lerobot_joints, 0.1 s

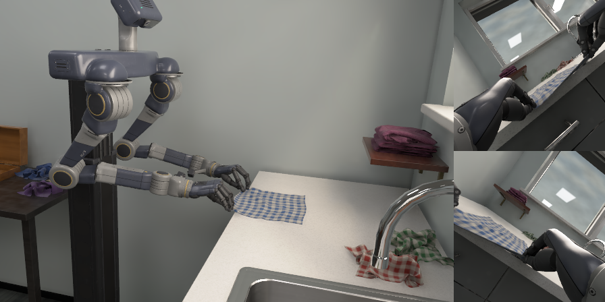R joints 14 -33 -32 110 -113 -6 99, 414 -47 932, 69 14 -71, 70 9 70, 0, tips 17 44 125, 22 51 126, 8 49 126, -13 47 121, -28 49 110. L joints 2 -30 11 105 113 -34 -112, 412 171 914, 72 -26 -64, -60 22 -77, 0, tips 11 -49 122, 22 -50 125, 4 -60 126, -12 -55 121, -27 -50 109. Torso joints 646. Base. Camera 690 -1249 1442, -23 94 -25, 97 25 5
{"right_j1.pos": 14.0, "right_j2.pos": -33.5, "right_j3.pos": -31.5, "right_j4.pos": 110.1, "right_j5.pos": -112.6, "right_j6.pos": -6.3, "right_j7.pos": 98.7, "right_grip.pos": 0, "right_thumb_x.pos": 16.6, "right_thumb_y.pos": 44.2, "right_thumb_z.pos": 124.7, "right_index_x.pos": 22.4, "right_index_y.pos": 51.3, "right_index_z.pos": 126.0, "right_middle_x.pos": 7.6, "right_middle_y.pos": 49.3, "right_middle_z.pos": 125.9, "right_ring_x.pos": -12.9, "right_ring_y.pos": 47.0, "right_ring_z.pos": 121.4, "right_little_x.pos": -27.9, "right_little_y.pos": 48.9, "right_little_z.pos": 109.5, "left_j1.pos": 1.8, "left_j2.pos": -30.5, "left_j3.pos": 11.0, "left_j4.pos": 105.2, "left_j5.pos": 112.6, "left_j6.pos": -34.4, "left_j7.pos": -112.1, "left_grip.pos": 0, "left_thumb_x.pos": 11.1, "left_thumb_y.pos": -49.4, "left_thumb_z.pos": 122.0, "left_index_x.pos": 21.9, "left_index_y.pos": -49.7, "left_index_z.pos": 125.4, "left_middle_x.pos": 3.9, "left_middle_y.pos": -60.1, "left_middle_z.pos": 125.7, "left_ring_x.pos": -11.8, "left_ring_y.pos": -54.8, "left_ring_z.pos": 120.6, "left_little_x.pos": -27.3, "left_little_y.pos": -50.2, "left_little_z.pos": 109.0, "t1.pos": 646.4, "forward.pos": 0.0, "left.pos": 0.0, "turn_left.pos": 0.0}

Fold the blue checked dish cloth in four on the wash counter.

{"right_j1.pos": 13.9, "right_j2.pos": -33.4, "right_j3.pos": -31.5, "right_j4.pos": 110.1, "right_j5.pos": -112.6, "right_j6.pos": -6.3, "right_j7.pos": 98.8, "right_grip.pos": 0, "right_thumb_x.pos": 20.2, "right_thumb_y.pos": 84.2, "right_thumb_z.pos": 100.6, "right_index_x.pos": 18.1, "right_index_y.pos": 25.8, "right_index_z.pos": 113.1, "right_middle_x.pos": 4.6, "right_middle_y.pos": 37.9, "right_middle_z.pos": 119.1, "right_ring_x.pos": -13.0, "right_ring_y.pos": 47.0, "right_ring_z.pos": 121.4, "right_little_x.pos": -27.9, "right_little_y.pos": 48.9, "right_little_z.pos": 109.5, "left_j1.pos": 1.7, "left_j2.pos": -30.5, "left_j3.pos": 11.1, "left_j4.pos": 105.3, "left_j5.pos": 112.4, "left_j6.pos": -34.3, "left_j7.pos": -111.9, "left_grip.pos": 0, "left_thumb_x.pos": 18.3, "left_thumb_y.pos": -70.9, "left_thumb_z.pos": 111.5, "left_index_x.pos": 19.4, "left_index_y.pos": -34.4, "left_index_z.pos": 118.5, "left_middle_x.pos": 4.0, "left_middle_y.pos": -51.7, "left_middle_z.pos": 121.7, "left_ring_x.pos": -11.8, "left_ring_y.pos": -53.9, "left_ring_z.pos": 120.6, "left_little_x.pos": -27.1, "left_little_y.pos": -50.6, "left_little_z.pos": 109.0, "t1.pos": 646.4, "forward.pos": -0.1, "left.pos": 0.0, "turn_left.pos": 0.0}
